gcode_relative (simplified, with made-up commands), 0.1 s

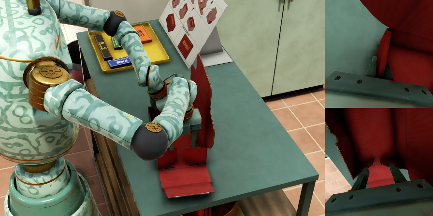R 444 -235 87, 1 0 -100, 99 -13 1, 58. L 489 -30 23, 42 -8 -90, -15 -99 1, 13. Base. Camera 41 -1409 1228, 22 75 -63, 96 -29 -2

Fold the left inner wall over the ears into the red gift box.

T1 G91 G1 X-0.7 Y0.9 Z5.7 A0.0 B0.0 C0.0 S59.3
T2 G91 G1 X0.4 Y-0.6 Z5.5
